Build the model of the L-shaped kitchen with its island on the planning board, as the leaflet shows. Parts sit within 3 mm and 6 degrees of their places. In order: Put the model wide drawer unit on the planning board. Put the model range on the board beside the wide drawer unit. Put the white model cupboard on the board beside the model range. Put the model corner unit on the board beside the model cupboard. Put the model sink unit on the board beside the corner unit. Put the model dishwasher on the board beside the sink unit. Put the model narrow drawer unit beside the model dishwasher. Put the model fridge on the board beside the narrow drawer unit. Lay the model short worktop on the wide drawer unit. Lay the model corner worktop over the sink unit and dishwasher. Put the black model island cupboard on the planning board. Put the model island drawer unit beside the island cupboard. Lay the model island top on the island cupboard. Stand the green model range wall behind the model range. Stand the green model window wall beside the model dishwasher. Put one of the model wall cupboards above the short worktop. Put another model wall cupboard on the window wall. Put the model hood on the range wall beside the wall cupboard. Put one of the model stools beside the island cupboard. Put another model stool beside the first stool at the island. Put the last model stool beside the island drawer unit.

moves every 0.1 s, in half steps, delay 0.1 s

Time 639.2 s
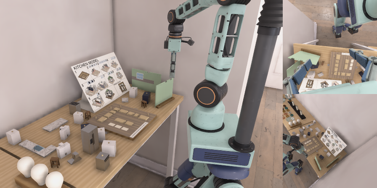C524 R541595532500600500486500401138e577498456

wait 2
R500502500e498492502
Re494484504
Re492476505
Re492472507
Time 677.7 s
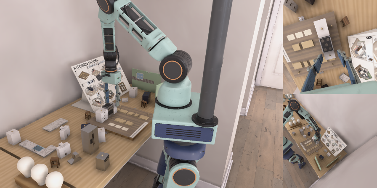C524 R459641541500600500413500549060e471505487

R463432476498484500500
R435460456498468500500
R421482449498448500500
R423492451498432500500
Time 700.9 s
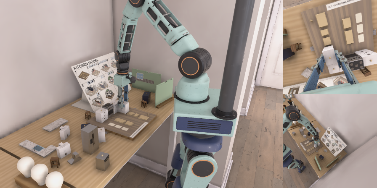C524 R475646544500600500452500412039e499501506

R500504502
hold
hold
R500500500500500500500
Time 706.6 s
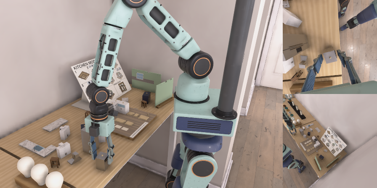C524 R462651432500600500594500465060e492500448

hold
R500500500500500500500
hold
hold
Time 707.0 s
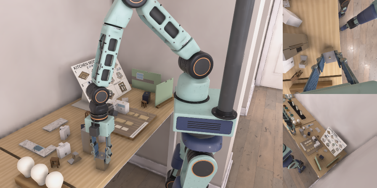C524 R462651432500600500594500466039e492500448

hold
R502500500500500500494
hold
R500500500
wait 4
R502482502500502500500
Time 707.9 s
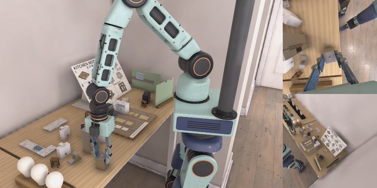C524 R463651432500600500594500466039e492500448

R503462510500504500500
R506440530500510500500
R511430553500520500500
R519436581500536498500e557448548
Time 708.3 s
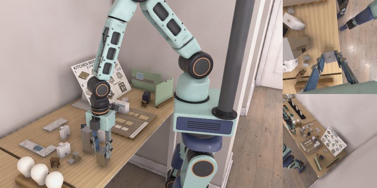C524 R463643435499600500593501462039e497494452

R526450606500550498500
R529464616500560498500
R529476620500564500500
R529486620500564500500
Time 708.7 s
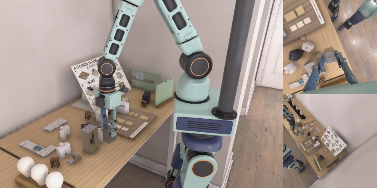C524 R469631456500600500574500432039e509484464

R528490624502566498500
R530496624502564498500
R529500622502562500500
R530502624502564500500
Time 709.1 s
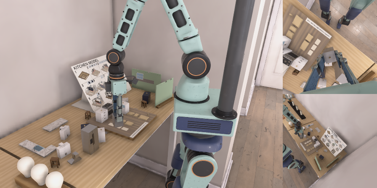C524 R475629482500600499533499406039e514481474

R531504622502564498500
R529510622502564498500
R529514620502562500500
R529520616502554500500
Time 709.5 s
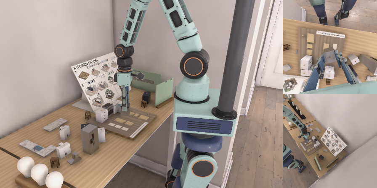C524 R481630506500600499491499400039e514483485

R525524608502542500500
R519534583500526500500
R516544565502516500500
R508542535502506500500
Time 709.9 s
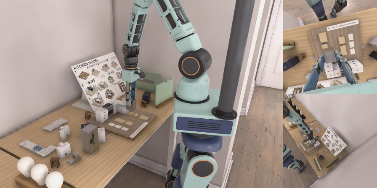C524 R488636532500600499454499411039e511489498

R501534512
R500518502
hold
hold
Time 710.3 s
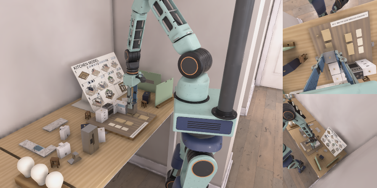C524 R489643537500600500451500413039e508494505

hold
R492502500
R486506501
R486506503
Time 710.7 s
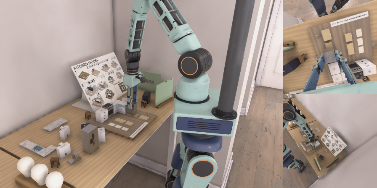C524 R488643537500600500451500413039e508494505

R490506503
R496510502
R500514500
R500512500
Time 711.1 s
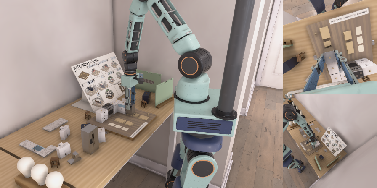C524 R486645537500600500451500413039e506496506

R500506500
R500504498
R500504498
hold
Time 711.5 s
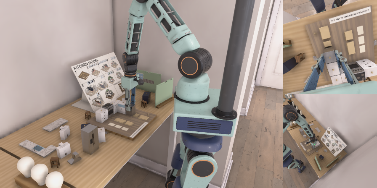C524 R486647537500600500451500413039e505497507

hold
R500502498500500500521
hold
hold
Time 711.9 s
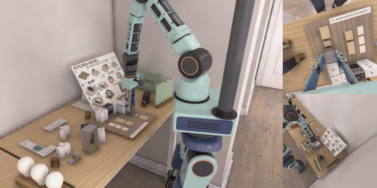C524 R486647537500600500452500412043e505497507

R500500502
hold
hold
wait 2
R500482500
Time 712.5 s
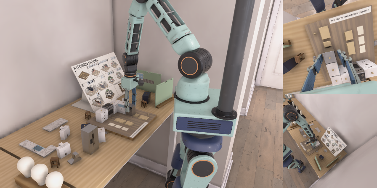C524 R486647537500600500451500413060e505497507

R500460500
R500436500
R498420496500502500500e529456446
R489430479498510498500
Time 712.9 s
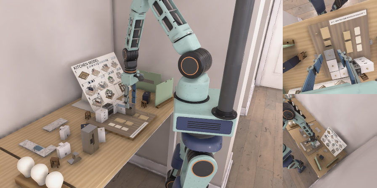C524 R486639537500600500451500413060e508492502

R476452460498522498500
R469474448500542500500
R468488442500560500500
R468496440500570500500
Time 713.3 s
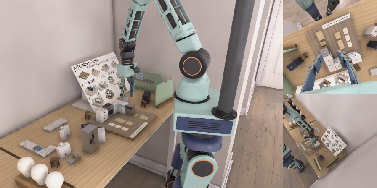C524 R482628530500600500437500422060e511486490

R468500442500574500500
R469502446500576500500
R471504446498576500500
R471504444498576500500
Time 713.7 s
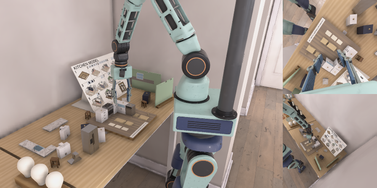C524 R475627517500600500406500467060e507486478

R471506446500574500500
R469506446500574500500
R469506446500576500500
R469508446500576500500
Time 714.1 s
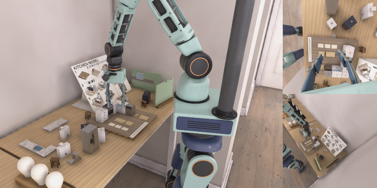C524 R468628505500600500403501523060e503488467

R469510444500574500500
R471510444500576500500
R471512446500574502500
R471516446500570502500
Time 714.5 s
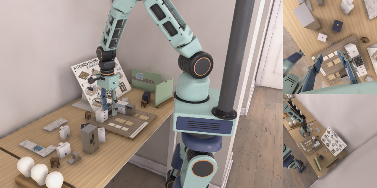C524 R462630493501600500431501572060e499492454

R471520446500564500500
R473528450500548500500
R476534460500532500500
R487536477500516500500
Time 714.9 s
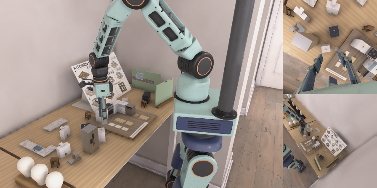C524 R455635482501600500470500595060e496498442

R495530490500506502500
R500518496
hold
hold
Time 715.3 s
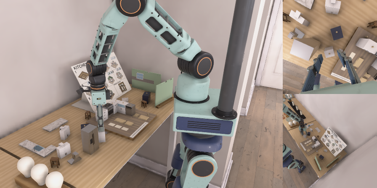C524 R454641479500600500478500598060e492502440

hold
R500508500498500500500
R502518498
R502528498
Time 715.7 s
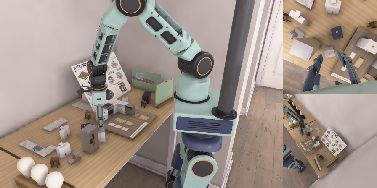C524 R454642479500600500478500597060e492502441

R502534500
R500530500
R500522500
R500514500
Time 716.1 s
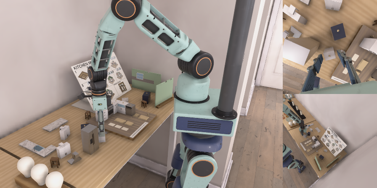C524 R454648478500600499478501597060e488506442

R500508500
R500504500
hold
hold
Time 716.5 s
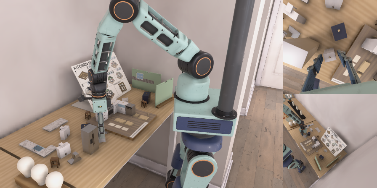C524 R454650478500600499478501597060e487507443

hold
R500500500500500500475
hold
hold
hold
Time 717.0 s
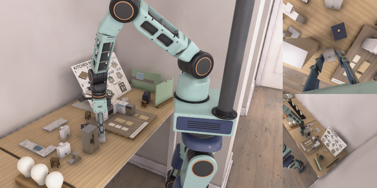C524 R454650478500600499478501597042e487507443

hold
hold
R500500500500500500494
hold
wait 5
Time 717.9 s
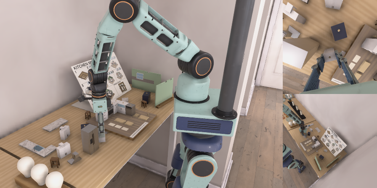C524 R454650478500600499478501597039e487507443

hold
R502484500500498500500
R506464502500494500500
R516446505500482500500
R527438512500468500500
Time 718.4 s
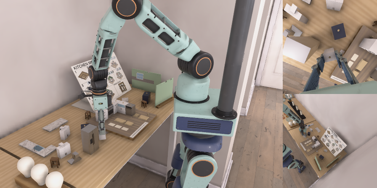C524 R455645479500600499474501597039e489505443

R543442519500450500500
R555452523500436500500
R562462530502428498500
R564474532502428498500
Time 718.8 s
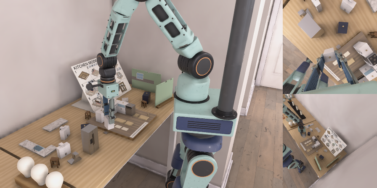C524 R465633483499600499437500578039e501492449

R562482534500426498500
R564486542500424498500
R559490546500426498500
R557496552500426500500
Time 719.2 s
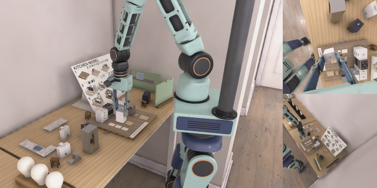C524 R479629491500600499406500533039e510484460

R551500557502426500500
R544502561502426498500
R536502564502426498500
R532506570500424498500e505504552
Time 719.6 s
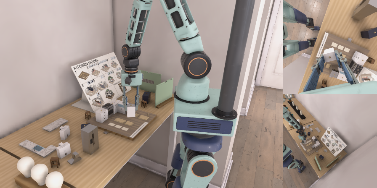C524 R489629504500600500403500478039e515481473

R526510574500424500500e501508556
R522514573500426500500
R518518571502434500500
R514524571502442500500
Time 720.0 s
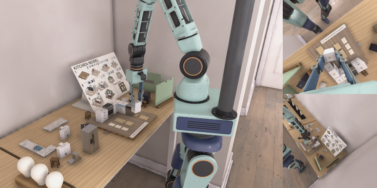C524 R495632519500600499429499430039e516482486

R510536559502460500500
R507544545502474500500
R503542524
R500530508500496500500
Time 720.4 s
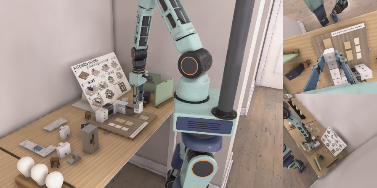C524 R497640531500600500451500413039e514488500

R500516500
hold
R502500500
hold
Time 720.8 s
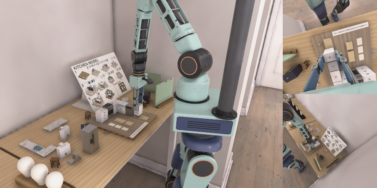C524 R497643531500600500452500413039e512491504

R498500502
R492502504
R488506507502500500500
R487508509
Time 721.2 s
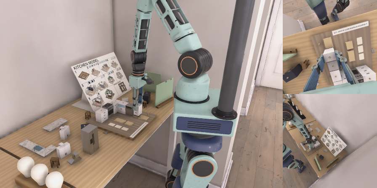C524 R496643532500600500451500413039e512491505

R492508505
R496510502
R498512500
R500512500
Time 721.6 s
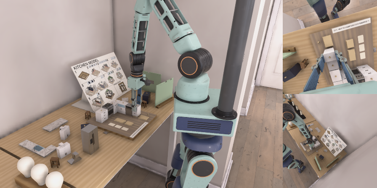C524 R494646533500600501451500413039e510493506

R500508500
R500504502
R500502502
hold
hold
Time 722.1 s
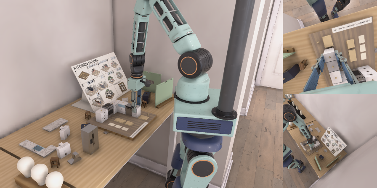C524 R494647533500600500451500413039e509494507

R500500500
hold
hold
hold
R500500500500500500517
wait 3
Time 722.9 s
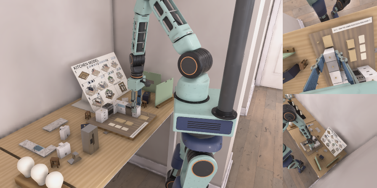C524 R494647533500600500451500413047e509494507

hold
hold
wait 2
R500482502500500500510
R500462500
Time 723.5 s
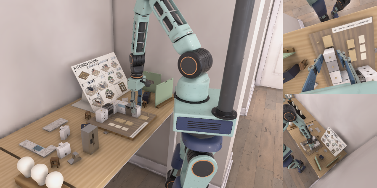C524 R494647533500600500451500413056e509494507

R496438492500498500500
R487422481500494500500
R471428456500478500500
R452444431500462498500
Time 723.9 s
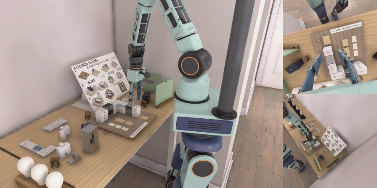C524 R492632530499600501455500411066e515486497

R439462410500444498500
R432476400500430500500
R430486394498426500500
R426492393498424500500
